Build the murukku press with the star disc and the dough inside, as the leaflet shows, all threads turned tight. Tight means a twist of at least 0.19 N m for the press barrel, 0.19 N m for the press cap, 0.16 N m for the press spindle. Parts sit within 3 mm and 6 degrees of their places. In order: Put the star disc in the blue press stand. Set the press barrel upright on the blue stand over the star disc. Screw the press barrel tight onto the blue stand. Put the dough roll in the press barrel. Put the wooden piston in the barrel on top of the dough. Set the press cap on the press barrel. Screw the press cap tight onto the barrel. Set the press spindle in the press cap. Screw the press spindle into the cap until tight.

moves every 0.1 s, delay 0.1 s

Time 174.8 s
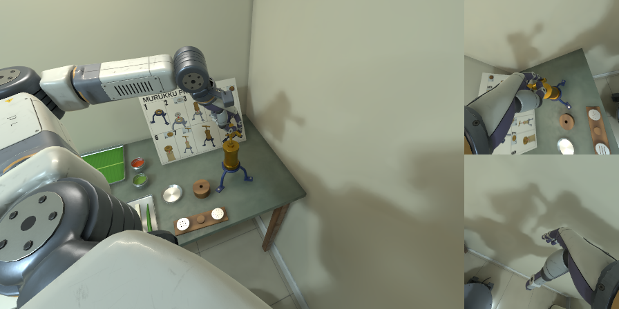C547 R575541246500600500593500537096t515488623i521606624m504606625r487607622l472604602e583486159 L489598359485598486429479433000t533422595i529387620m505460564r490462558l478463554e398550330 E539547

L469501504
L472501515i500504502
L481501524i499504501
L491501531i498503501
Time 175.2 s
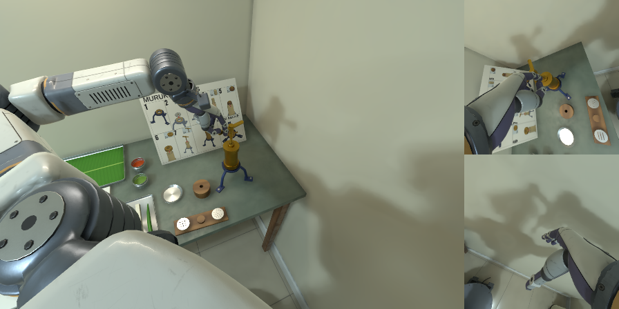C547 R575541246500600500593500537096t515488623i521606624m504606625r487607622l472604602e583486159 L478598360485598485429479433000t533422595i531389621m505460564r490462558l478463554e390552321 E539547

L503501532
L514500530i498500500
L524500521
Re501500500 L530501510e522491522
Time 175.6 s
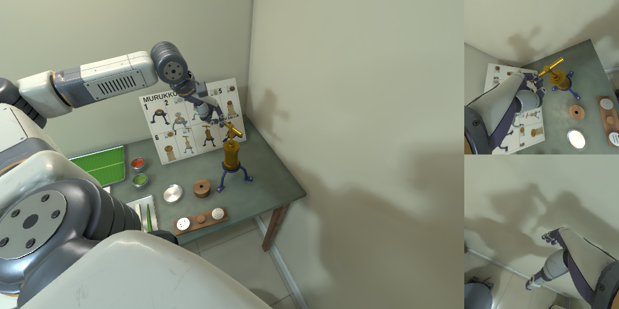C547 R575541246500600500593500537096t515488623i521606624m504606625r487607622l472604602e583486159 L478599372485598485429479433000t533422595i529393622m505460564r490462558l478463554e394551325 E539547

L531501498i499498500
L528499487
L521501477i501497499
L513501470i502496499
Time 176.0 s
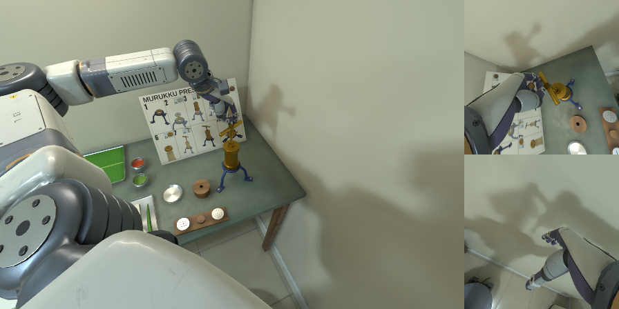C547 R575541246500600500593500537096t515488623i521606624m504606625r487607622l472604602e583486159 L489599372485598485429479433000t533422595i527393622m505460564r490462558l478463554e402548333 E539547

L500501468i502496499
L488500470i502498499
L478500478i502499499
L471500487
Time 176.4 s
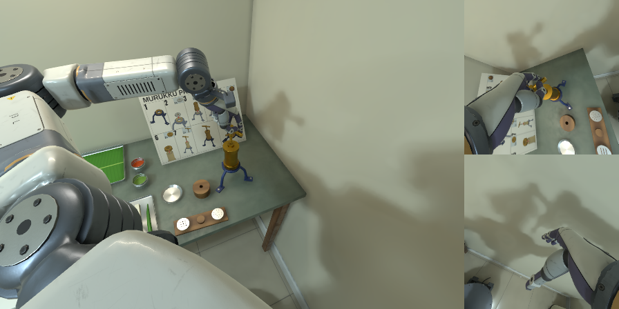C547 R575541246500600500593500537096t515488623i521606624m504606625r487607622l472604602e583486159 L490599360485598486429479433000t533422595i528387620m505460564r490462558l478463554e399549331 E539547

L469501498i501503501
L470501510
L476501521i499504502
L485501529i498504502
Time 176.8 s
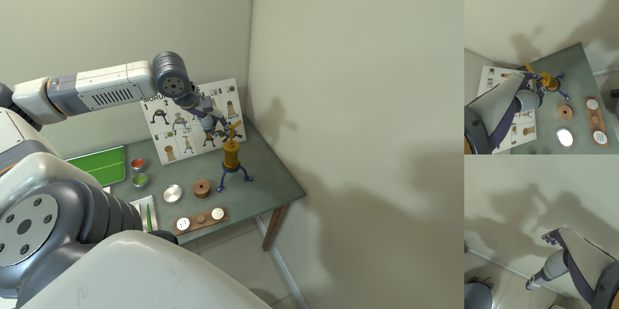C547 R575541246500600500593500537096t515488623i521606624m504606625r487607622l472604602e583486159 L479599359485598486429479433000t533422595i531387620m505460564r490462558l478463554e391553321 E539547

L497501532i498504502
L510501531
L521500524i498501500
L528500516
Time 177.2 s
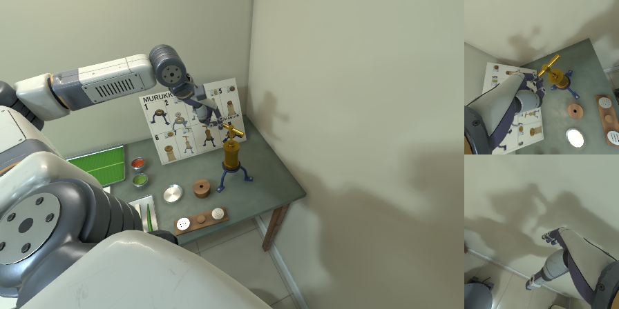C547 R575541246500600500593500537096t515488623i521606624m504606625r487607622l472604602e583486159 L477600371485598485429479433000t533422595i530393623m505460564r490462558l478463554e393552324 E539547

L531500504
L531501492i500496499
L525501481
L516500473i501495498e505495502
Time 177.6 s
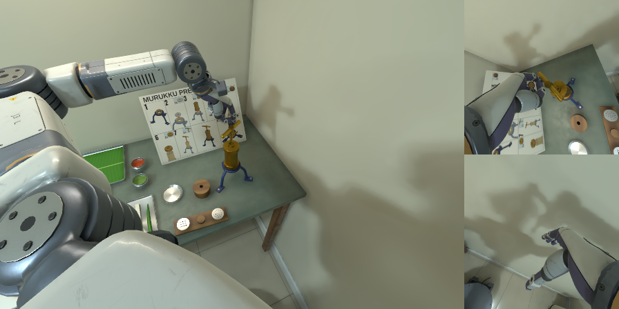C547 R575541246500600500593500537096t515488623i521606624m504606625r487607622l472604602e583486159 L488600373485598485429479433000t533422595i527394623m505460564r490462558l478463554e402549333 E539547

L505500469i502496498
L494500469
L482501474i502500500
L473501481
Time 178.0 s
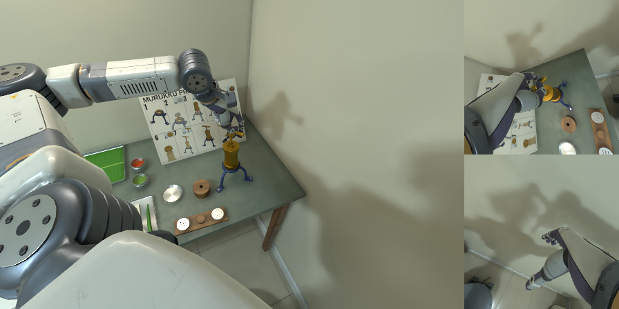C547 R575541246500600500593500537096t515488623i521606624m504606625r487607622l472604602e583486159 L491600362485598486429479433000t533422595i528387620m505460564r490462558l478463554e400549332 E539547

L469501493i501502501
L469501505i500503501
L473501516i499504502
L481501525i499504502
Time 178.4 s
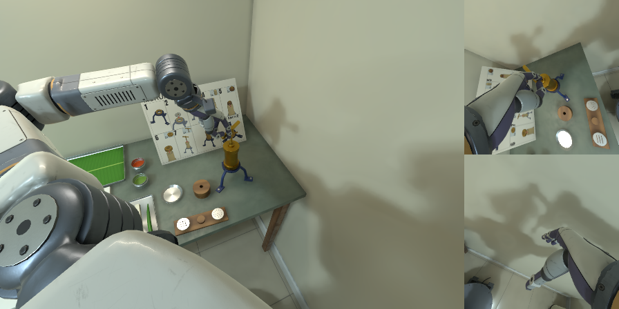C547 R575541246500600500593500537096t515488623i521606624m504606625r487607622l472604602e583486159 L480601358485598486429479433000t533422595i530387620m505460564r490462558l478463554e391553322 E539547

L492501531i498504502
L504501533
L516500528
L525500520
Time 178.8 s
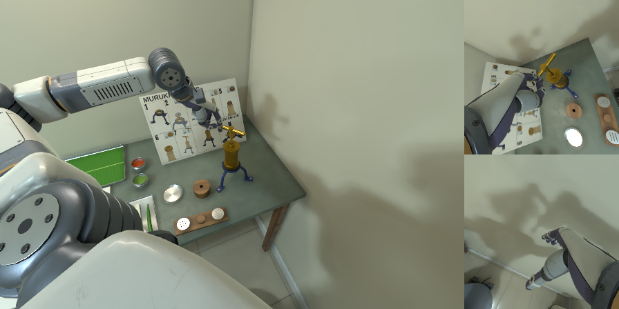C547 R575541246500600500593500537096t515488623i521606624m504606625r487607622l472604602e583486159 L476601369485598485429479433000t533422595i529393623m505460564r490462558l478463554e392552323 E539547

L528500510i499499499
L527501501
L522501494i500497499
L517500491i501496499
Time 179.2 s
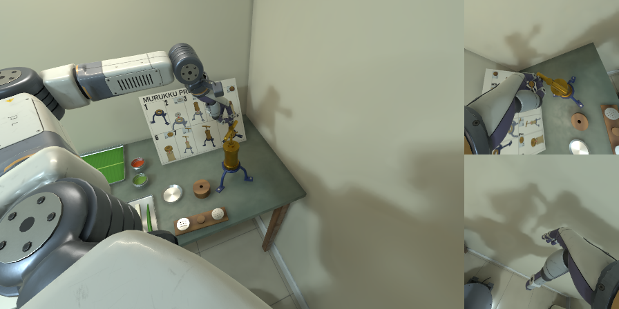C547 R575541246500600500593500537096t515488623i521606624m504606625r487607622l472604602e583486159 L486601374485598485429479433000t533422595i527394623m505460564r490462558l478463554e400550332 E539547

L512500490i502496498
L509500490i503495498
L507499491i504494498
L507499492i505494498
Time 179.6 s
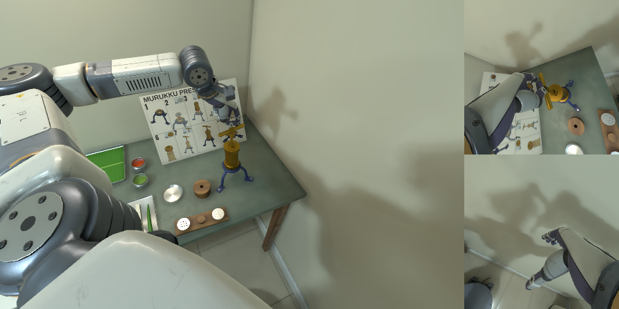C547 R575541246500600500593500537096t515488623i521606624m504606625r487607622l472604602e584486158 L491601371485598485430479432000t533422595i524393622m505460564r490462558l478463554e404549334 E539547

L506499493i506494498
Li508495498
Li509495498
Li510495498
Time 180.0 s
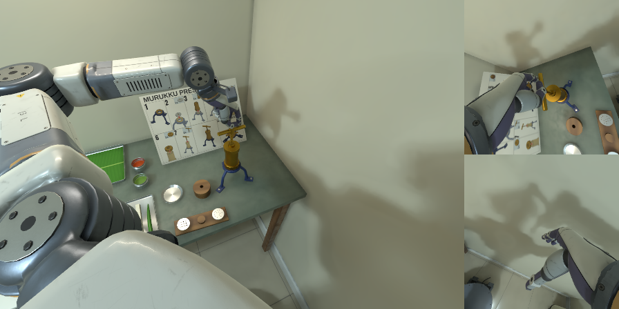C547 R575541246500600500593500537096t515488623i521606624m504606625r487607622l472604602e584486158 L492601370485598485430479431000t533422595i522390622m505460564r490462558l478463554e404549334 E539547

Li511496498
Li511496498
Li511497498
L504499497i511497498
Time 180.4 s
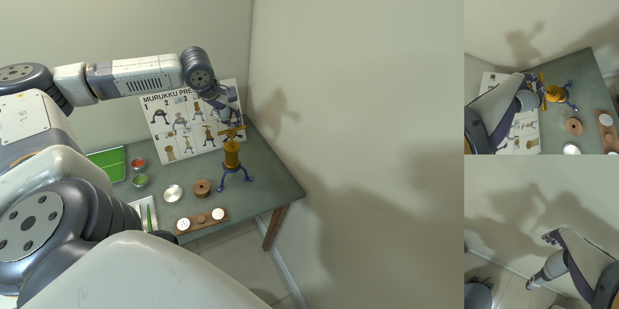C547 R575541246500600500593500537096t515488623i521606624m504606625r487607622l472604602e584486158 L492601370485598485431479431000t533422595i525389621m505460564r490462558l478463554e404549334 E539547

L502499500i512497498
L500499503i512497498
L498499505i512498498
L496498506i509498498
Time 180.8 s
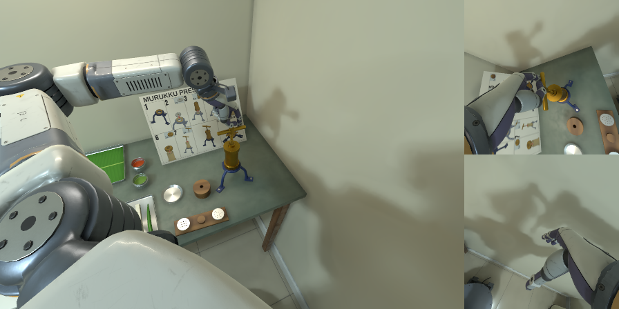C547 R575541246500600500593500537096t515488623i521606624m504606625r487607622l472604602e584486158 L491601371485598485430479431000t533422595i530389621m505460564r490462558l478463554e403549334 E539547

L497494504i507499498
L498489501i502499499
L499482497i500499500
L497476492i497500501
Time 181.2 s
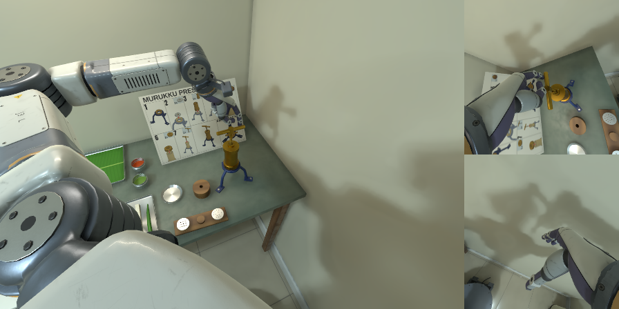C547 R575541246500600500593500537096t515488623i521606624m504606625r487607622l472604602e583486159 L489599373485598485429479432000t533422595i538388619m505460564r490462558l478463554e402549333 E539547

L495471483i494502502
L491469473i493503502
L489470465i494502501
L488472463
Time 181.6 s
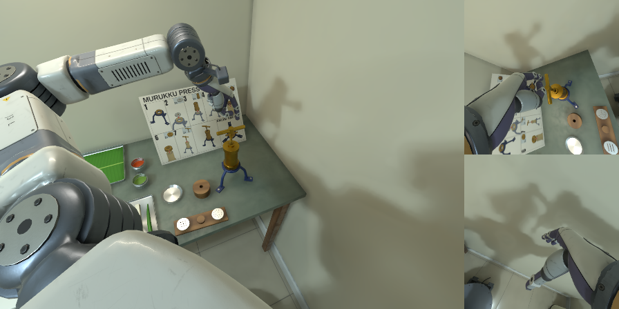C547 R575541246500600500593500537096t515488623i521606624m504606625r487607622l472604602e583486159 L487588366485598486429479433000t533422595i532389621m505460564r490462558l478463554e399548331 E539547

L489477466
L491482472
L494488480
L497493488
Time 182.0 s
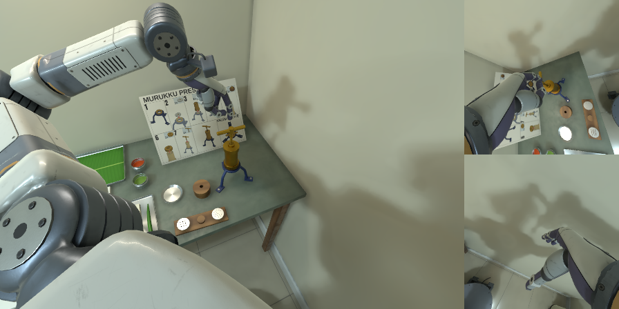C547 R575541246500600500593500537096t515488623i521606624m504606625r487607622l472604602e583486159 L483578353485598486429480433000t533422595i529390621m505460564r490462558l478463554e395549326 E539547

L499497495
hold
hold
L500500500
hold
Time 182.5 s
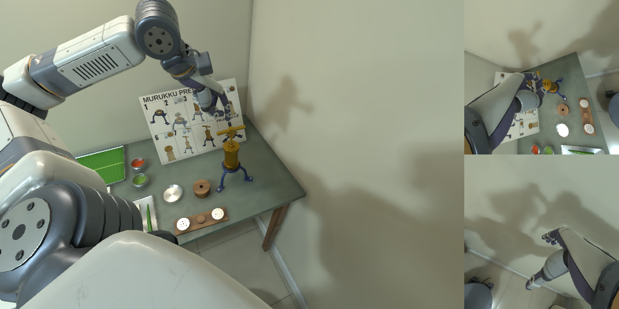C547 R575541246500600500593500537096t515488623i521606624m504606625r487607622l472604602e583486159 L482576349485598485429479433000t533422595i529390621m505460564r490462558l478463554e394549326 E539547

Lt499502502m500500501
Lt498516516i498501501m500502512r500501503l500501501
Lt494542529i495503502m500490540r500503525l502506512
Lt489567527i494505503m499459556r498475557l500494540
Lt486570512i495503502m499436544r497444557l495459552
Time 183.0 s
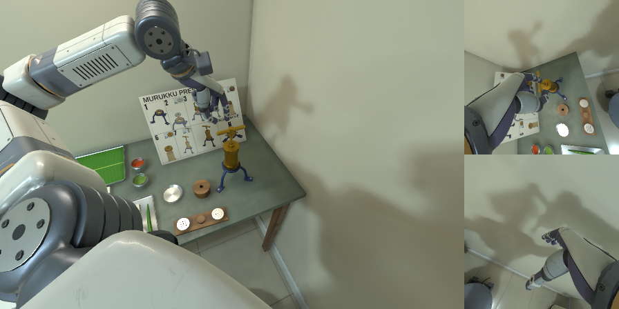C547 R575541246500600500593500537096t515488623i521606624m504606625r487607622l472604602e583486159 L482576349485598485429479433010t529450619i525392623m505458594r491466576l479468563e394549326 E539547

Lt488549500m499446519r498432532l493432532
Lt493525495m499473502l494441505
Lt497509497m500490499r500481498l497471494
Lr500493499l500491496
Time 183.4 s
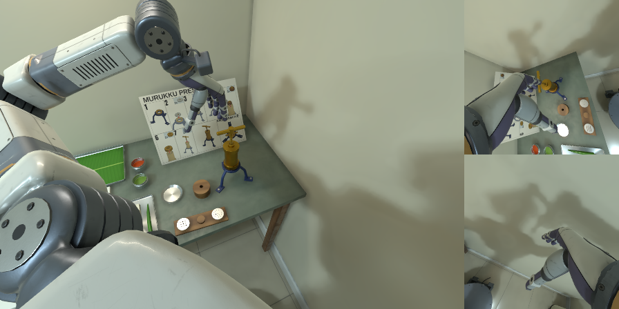C547 R575541246500600500593500537096t515488623i521606624m504606625r487607622l472604602e583486159 L482576349485598485429479433096t516511623i521394624m504396626r488398622l472401605e394549326 E539547

Lm500498500l500497498
hold
hold
hold
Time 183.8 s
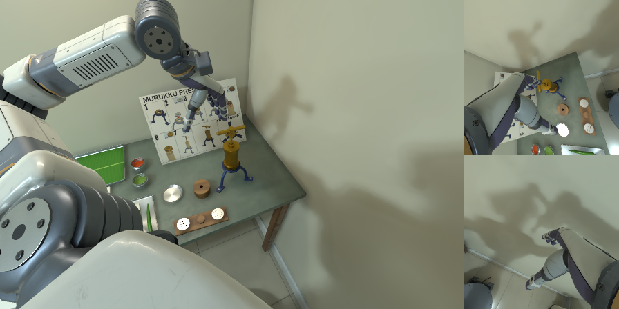C547 R575541246500600500593500537096t515488623i521606624m504606625r487607622l472604602e583486159 L482576349485598485429479433096t515512623i521394624m504393625r488393622l472398604e394549326 E539547

hold
hold
hold
hold
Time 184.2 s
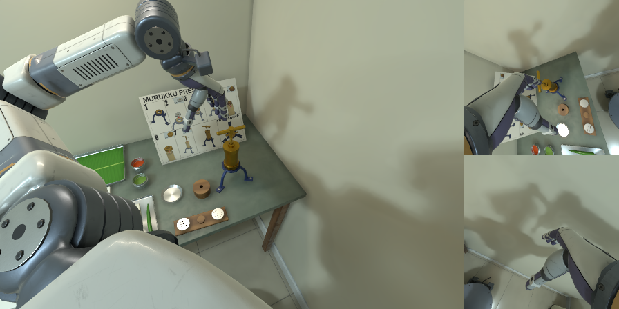C547 R575541246500600500593500537096t515488623i521606624m504606625r487607622l472604602e583486159 L482576349485598485429479433096t515512623i521394624m504393625r488393622l472399604e394549326 E539547

hold
hold
hold
hold
